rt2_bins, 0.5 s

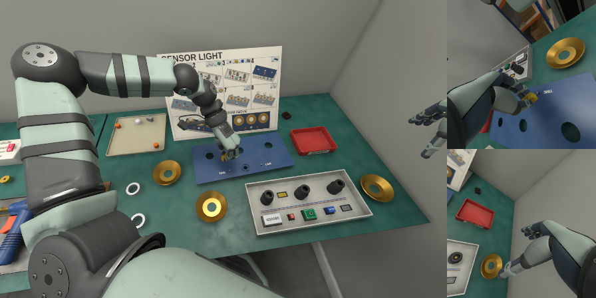R 503 -272 258, 0 0 -100, 100 0 0, 81, tips 13 -10 103, 18 89 104, 3 90 105, -11 90 102. L 410 136 83, 0 0 -100, 37 93 0, 6, tips 12 -28 104, 20 -46 105, 5 -48 105, -8 -36 47. Base. Head 22 54. Camera 122 28 545, 54 22 -81, 37 -93 0

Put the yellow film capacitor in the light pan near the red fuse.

0 128 127 128 128 128 128 0 128 128 128 128 128 128 128 128 128 128 128 128 116 37 123 128 128 61 255 128 128 128 128 128 128 128 128 128 128 128 128 128 128 128 128 128
